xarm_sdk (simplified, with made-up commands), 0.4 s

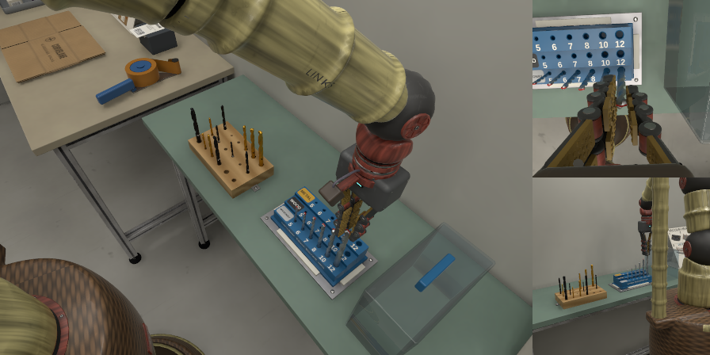R 624 -44 1046, 0 0 -100, 23 -97 0, 11. Camera 360 -275 1576, 25 59 -77, 92 -40 -1
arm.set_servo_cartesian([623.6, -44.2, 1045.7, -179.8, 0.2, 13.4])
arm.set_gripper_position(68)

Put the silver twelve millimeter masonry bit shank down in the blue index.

arm.set_servo_cartesian([623.8, -44.1, 1027.4, -179.8, 0.2, 13.4])
arm.set_gripper_position(0)
